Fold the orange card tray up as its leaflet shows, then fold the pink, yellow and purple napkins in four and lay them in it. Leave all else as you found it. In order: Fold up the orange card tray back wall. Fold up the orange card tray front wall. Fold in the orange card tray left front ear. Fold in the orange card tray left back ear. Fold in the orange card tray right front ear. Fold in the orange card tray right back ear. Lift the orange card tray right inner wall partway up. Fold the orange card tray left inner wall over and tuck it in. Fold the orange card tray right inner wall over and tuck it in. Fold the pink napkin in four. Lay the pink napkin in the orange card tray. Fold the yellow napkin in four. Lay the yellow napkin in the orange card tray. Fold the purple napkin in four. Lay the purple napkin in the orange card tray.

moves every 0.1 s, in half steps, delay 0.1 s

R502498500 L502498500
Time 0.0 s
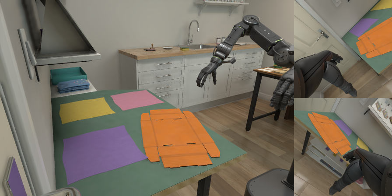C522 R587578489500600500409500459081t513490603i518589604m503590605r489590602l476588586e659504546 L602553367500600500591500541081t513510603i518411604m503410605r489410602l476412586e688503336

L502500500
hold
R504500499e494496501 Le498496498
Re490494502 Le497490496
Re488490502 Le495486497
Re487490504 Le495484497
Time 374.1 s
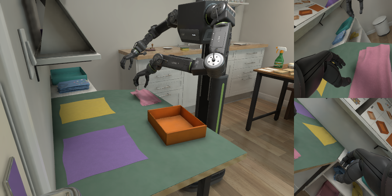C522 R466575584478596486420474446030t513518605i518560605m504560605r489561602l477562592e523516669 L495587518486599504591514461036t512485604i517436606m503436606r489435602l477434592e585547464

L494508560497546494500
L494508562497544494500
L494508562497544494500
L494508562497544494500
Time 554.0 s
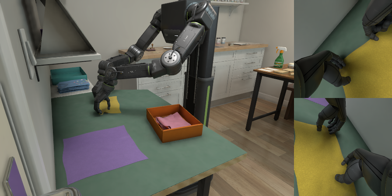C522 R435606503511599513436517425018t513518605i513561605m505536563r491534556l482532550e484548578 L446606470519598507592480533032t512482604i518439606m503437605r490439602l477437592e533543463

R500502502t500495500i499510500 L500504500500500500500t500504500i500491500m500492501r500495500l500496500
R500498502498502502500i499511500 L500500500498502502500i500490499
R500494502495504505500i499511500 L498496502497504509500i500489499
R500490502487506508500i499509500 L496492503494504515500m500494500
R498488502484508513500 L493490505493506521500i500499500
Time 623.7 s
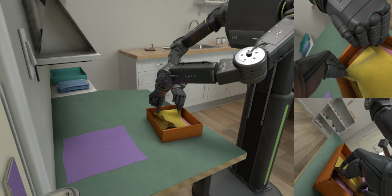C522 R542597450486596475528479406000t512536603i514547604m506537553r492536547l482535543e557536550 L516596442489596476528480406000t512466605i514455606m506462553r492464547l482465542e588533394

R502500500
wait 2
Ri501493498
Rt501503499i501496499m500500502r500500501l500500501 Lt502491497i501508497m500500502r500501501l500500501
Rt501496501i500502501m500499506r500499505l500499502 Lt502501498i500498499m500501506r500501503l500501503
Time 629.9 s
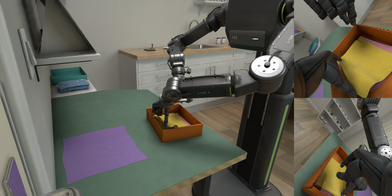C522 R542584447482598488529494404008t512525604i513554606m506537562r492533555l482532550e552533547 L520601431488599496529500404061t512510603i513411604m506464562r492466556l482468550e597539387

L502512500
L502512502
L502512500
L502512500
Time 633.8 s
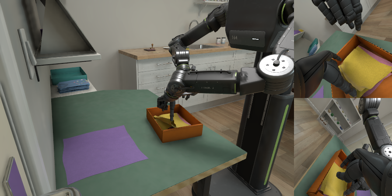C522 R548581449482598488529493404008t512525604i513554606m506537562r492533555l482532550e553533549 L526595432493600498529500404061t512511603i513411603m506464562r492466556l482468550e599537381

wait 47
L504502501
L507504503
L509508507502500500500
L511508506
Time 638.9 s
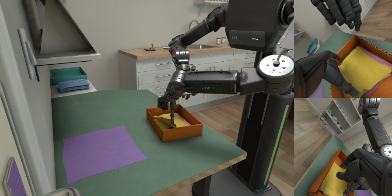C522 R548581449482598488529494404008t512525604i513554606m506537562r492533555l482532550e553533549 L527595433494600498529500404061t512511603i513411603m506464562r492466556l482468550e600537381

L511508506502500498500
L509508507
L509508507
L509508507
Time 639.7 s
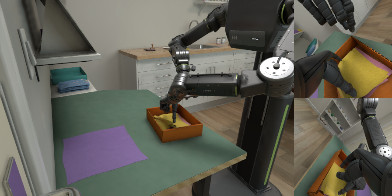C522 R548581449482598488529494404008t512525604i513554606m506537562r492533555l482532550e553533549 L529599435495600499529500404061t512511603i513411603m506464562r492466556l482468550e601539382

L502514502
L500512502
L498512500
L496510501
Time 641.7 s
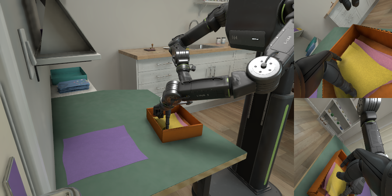C522 R548581449482598488529494404008t512525604i513554606m506537562r492533555l482532550e553533549 L521605433493600498529500404061t513511603i513411603m506464562r492466556l482468550e596540389

hold
Li500501500
L502502500
hold
hold
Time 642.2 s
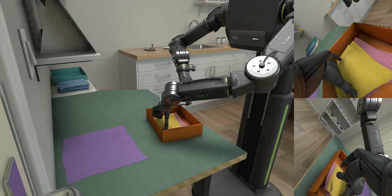C522 R548581449482598488529493404008t512525604i513554606m506537562r492533555l482532550e553533549 L520606433492600498529500404061t513511603i513411603m506464562r492466556l482468550e595540390

Lt500499500i500503501
Li500505501
Li500506502
Lt499498501i500507502
Li500507502
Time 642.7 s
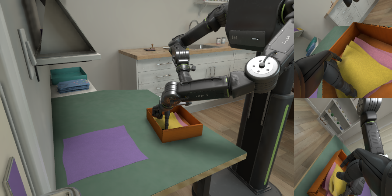C522 R548581449482598488529493404008t512525604i513554606m506537562r492533555l482532550e553533549 L520606433492600498529500404060t513512603i513414604m506464562r492466556l482468550e595540390

Li500507502
Li500506502
Li500506501
Lt499497501
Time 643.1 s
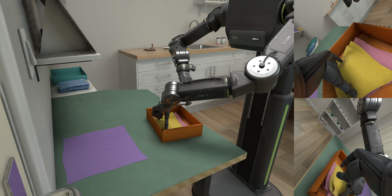C522 R548581449482598488529493404008t512525604i513554606m506537562r492533555l482532550e553533549 L520606433492600498529500404058t513511603i513418606m506464562r492466556l482468550e595540390

hold
hold
hold
Li501503501
hold
hold
hold
hold
Li501502500
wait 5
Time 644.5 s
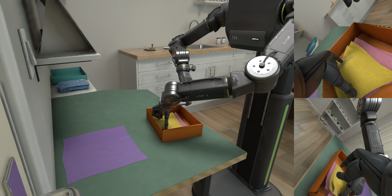C522 R548581449482598488529493404008t512525604i513554606m506537562r492533555l482532550e553533549 L520606433492600498529500404056t513511603i513420606m506464562r492466556l482468550e595540390

hold
Li500503501
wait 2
Li501504501
Lt499498500
Li501503500
hold
Li500502500
hold
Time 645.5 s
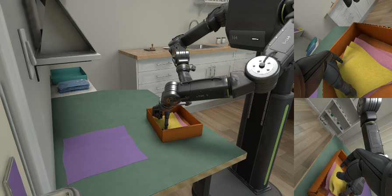C522 R548581449482598488529493404008t512525604i513554606m506537562r492533555l482532550e553533549 L520606433492600498529500404056t512510603i513420606m506464562r492466556l482468550e595540390

Lt500497501
Li501503501
Lt500496501
hold
hold
Lt501497500
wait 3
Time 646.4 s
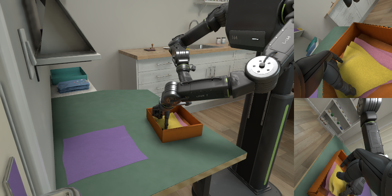C522 R548581449482598488529493404008t512525604i513554606m506537562r492533555l482532550e553533549 L520606433492600498529500404053t513508603i513420606m506464562r492466556l482468550e595540390

Li500502500
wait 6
Lt501500500i501503501
hold
Li501504501
Lt501499500
Lt502499500
Lt503499500
Lt503500500i500503501
hold
hold
Li500502500
Li500501500
Li500500499
hold
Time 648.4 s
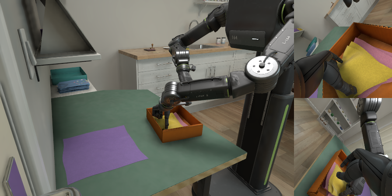C522 R548581449482598488529493404008t512525604i513554606m506537562r492533555l482532550e553533549 L520606433492600498529500404053t515507603i513420606m506464562r492466556l482468550e595540390

Li501500500
hold
Li500501501
hold
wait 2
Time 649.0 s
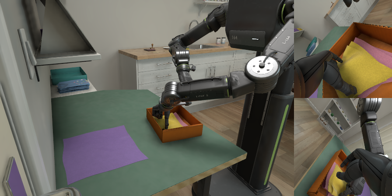C522 R548581449482598488529493404008t512525604i513554606m506537562r492533555l482532550e553533549 L520606433492600498529500404053t515507603i513419606m506464562r492466556l482468550e595540390

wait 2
L504492499i501500500
L504480499i500499500
L504464499
L502448500500498502500t498502501i500496499
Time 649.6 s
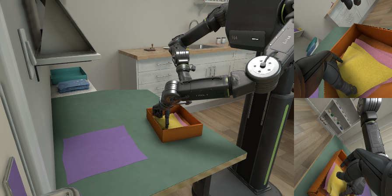C522 R548581449482598488529493404008t512525604i513554606m506537562r492533555l482532550e553533549 L521604433492600498529500404054t516507603i513418606m506464562r492466556l482468550e596539389

R504498499 L500440498t497503500i500494498
L495438495499500504500i500494498e496474474
L490440491t498501500i500495499
L488444488499500504500
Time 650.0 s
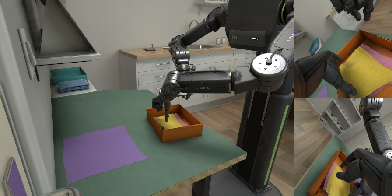C522 R549580449482598488529493404008t512525604i513554606m506537562r492533555l482532550e553533549 L520594432490599497529500404059t514510603i513413604m506464562r492466556l482468550e596537385

L490452490499500504500
L493462493
L497476494
hold
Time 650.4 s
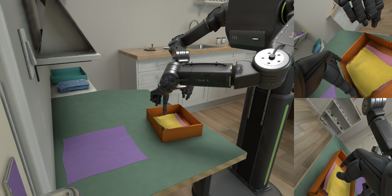C522 R549581449482598488529493404008t512525604i513554606m506537562r492533555l482532550e553533549 L518586431488599496529500404060t512510603i513413604m506464562r492466556l482468550e595533382

hold
hold
hold
L505506503
L507514505
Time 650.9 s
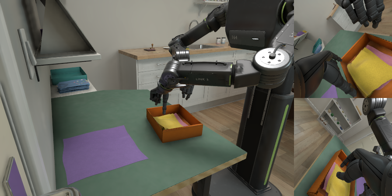C522 R549581449482598488529494404008t512525604i513554606m506537562r492533555l482532550e553533549 L517586430488599497529500404060t512510603i513413604m506464562r492466556l482468550e595532381

L511526506502500498500
L513532506501500496500
L515538508501500496500
L516540509501500496500
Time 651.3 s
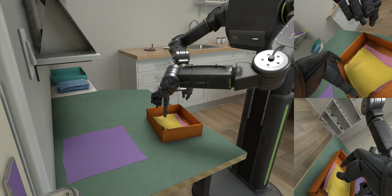C522 R549581449482598488529494404008t512525604i513554606m506537562r492533555l482532550e553533549 L519590431490599497529500404060t512510603i513413604m506464562r492466556l482468550e596534383

L512540508
L509540505
L506542501
L506542501
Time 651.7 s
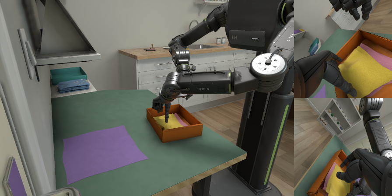C522 R549581449482598488529494404008t512525604i513554606m506537562r492533555l482532550e553533549 L520598432491600498529500404060t512510603i513413604m506464562r492466556l482468550e596537385

L507540503
L511536502
L515524504
L519512505
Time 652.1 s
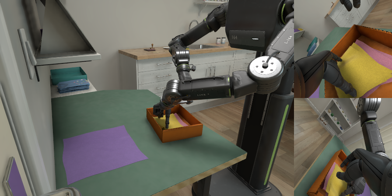C522 R549581449482598488529494404008t512525604i513554606m506537562r492533555l482532550e553533549 L521605433491600498529500404060t512510603i513413604m506464562r492466556l482468550e597539388

L515504504
hold
Lt501500500
hold
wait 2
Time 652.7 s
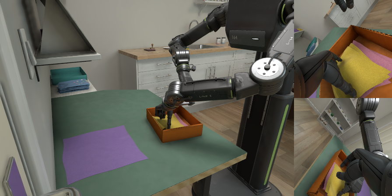C522 R549581449482598488529493404008t512525604i513554606m506537562r492533555l482532550e553533549 L523606433491600498529500404060t512511603i513413604m506464562r492466556l482468550e598541388

hold
Lt502500500
hold
Lt502499500
hold
hold
hold
Lt500499500
hold
hold
hold
Lt500499500
Lt500498500
Lt501497500
hold
hold
Lt500499500
hold
hold
hold
hold
hold
Lt499499500
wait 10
Lt501500501
hold
hold
Lt500499500
hold
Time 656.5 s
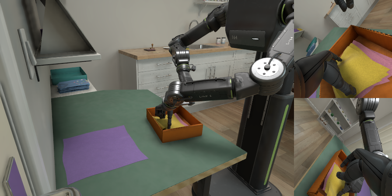C522 R549581449482598488529493404008t512525604i513554606m506537562r492533555l482532550e553533549 L523606433491600498529500404057t513507603i513412604m506464562r492466556l482468550e598541388

Lt500499500
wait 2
L498498498
L493498497500500498500
L491498497
L491498497
L496500499500502500500
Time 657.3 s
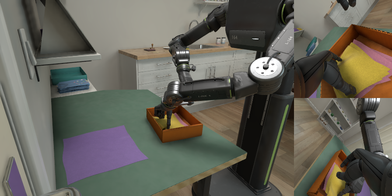C522 R549581449482598488529494404008t512525604i513554606m506537562r492533555l482532550e553533549 L522606433492600497529500404056t514507603i513412604m506464562r492466556l482468550e597540388

hold
Li499498499
hold
hold
Lt499500499
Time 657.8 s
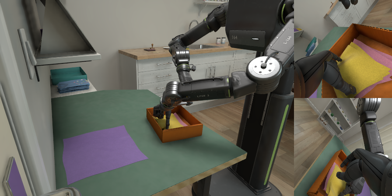C522 R549581449482598488529493404008t512525604i513554606m506537562r492533555l482532550e553533549 L522606433492600498528500404056t514507603i512412604m506464562r492466556l482468550e596540389

Li500497499
hold
hold
L502488500t499488503i500506501
L504476499t500483503i500513502
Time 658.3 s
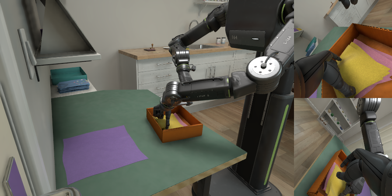C522 R549581449482598488529493404008t512525604i513554606m506537562r492533555l482532550e553533549 L521606433492600498528500404058t513507602i512410603m506464562r492466556l482468550e596540389

L502460500t500483502
L502448500500498502500t500489500i500512501e499480472
L499442492t500492499i500513500
L497442484i500512500
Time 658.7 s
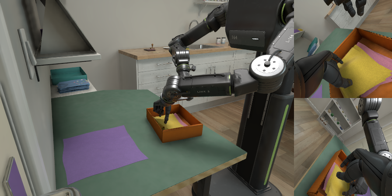C522 R549581449482598488529493404008t512525604i513554606m506537562r492533555l482532550e553533549 L521599432491600497529500404032t513489605i513425606m506464562r492466556l482468550e597538386

L494444479500500502500t500500499i500502500
L492446475498500502500t500494500i500502500r500500499l500500499
L489446473499500504500t500501500i500503500
L489448473t500500501i500504500
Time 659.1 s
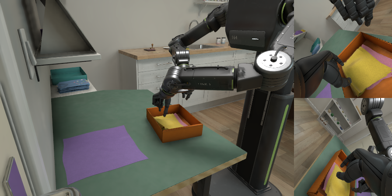C522 R549581449482598488529493404008t512525604i513554606m506537562r492533555l482532550e553533549 L520590429490599497529500404024t513484604i513432605m506464562r492466555l482467550e597534381

L492454477t501495499i501509499m500500499r500500499
L495464483498500502500t500499500i500502500m499500500r500500501l500500501
L498478490
Lt500503500m500500501r500500501
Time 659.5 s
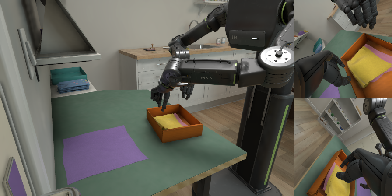C522 R549581449482598488529494404008t512525604i513554606m506537562r492533555l482532550e553533549 L518582425488599496529500404018t513482604i513439605m505464562r492466555l482467550e596531378

Lt500502500
hold
hold
R494498503500506498500t500494501i500506500 L503498495502494500500i500501500
R485498505499514496500 L503498491504486499500t500495500i500506499m500500499r500500499l500500499
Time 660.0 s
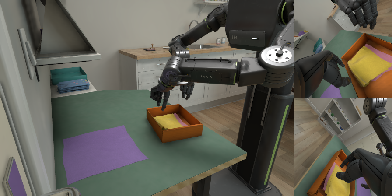C522 R549581449482598488529493404008t512525604i513554606m506537562r492533555l482532550e553533549 L518582425488599496529500404022t513485604i513437605m505464562r492466556l482467550e596530378

R473500509499524492500t500495500 L503498483506474499500t500498500i500503500m499500500
R465500510496530490500 L504500477506466499500t500498500i500503500m499500500
R459498511496534490500 L506498475506460499500t500494499i501506499m500500499r500500499
R457498511496536490500 L506498475508460499500t500499500i500502500m500500501r500500501
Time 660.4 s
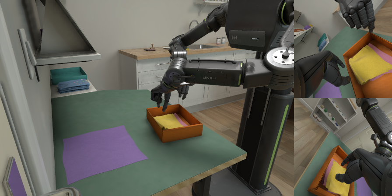C522 R544581450485598489515491401016t512519604i513559606m506537562r492533555l482532550e554533551 L518582422490599497544502410017t513482604i513441605m505464562r492466555l482467550e599531375

R457500511498538490500 L504498475508460497500i500499500r500500501l500500501
R458500513498538488500 L504500473508460497500m500500501
R458500513498538490500 L504498475508458497500
R456498514496538490500 L506500475506458499500
